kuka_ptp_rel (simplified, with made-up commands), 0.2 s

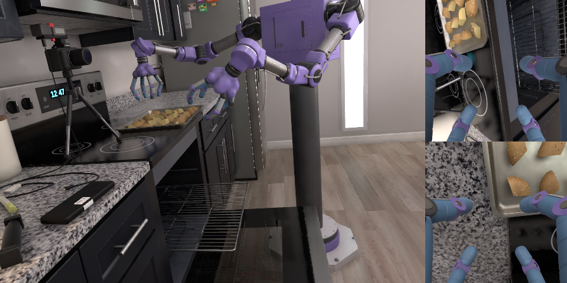R joints 18 71 80 116 -130 57, 488 -710 511, 1 0 -100, 94 -35 1, 99, tips 0 -59 179, 59 0 179, 0 59 179, -60 0 179. L joints 45 -13 67 77 -118 26, 722 -68 511, 9 -75 -66, -83 31 -47, 100, tips 0 59 179, 60 0 179, 0 -60 179, -60 0 179. Camera 1641 785 712, -71 -65 -27, -64 76 -12

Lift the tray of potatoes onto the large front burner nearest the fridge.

R: PTP_REL {A1 -0.89, A2 -0.17, A3 -0.10, A4 -1.04, A5 1.57, A6 -1.08}
R: GRIP(99.6)
L: PTP_REL {A1 -0.02, A2 0.02, A3 0.05, A4 0.02, A5 -0.02, A6 0.03}
